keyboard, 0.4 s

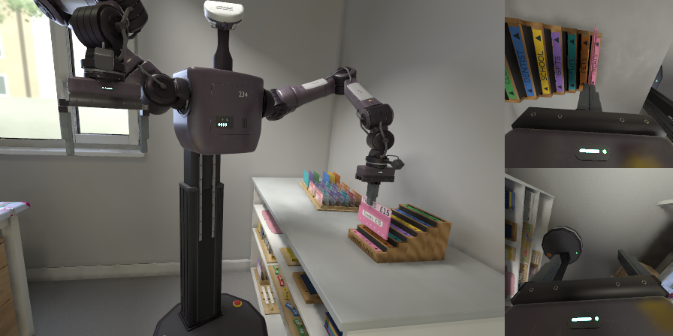R -269 63 469, 0 100 0, -81 0 -58, 110. L 415 254 803, 0 100 0, -99 0 -14, 0. Base. Camera 1198, 1 19 98, 100 -4 0

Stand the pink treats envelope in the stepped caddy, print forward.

L> d1 f28 w3
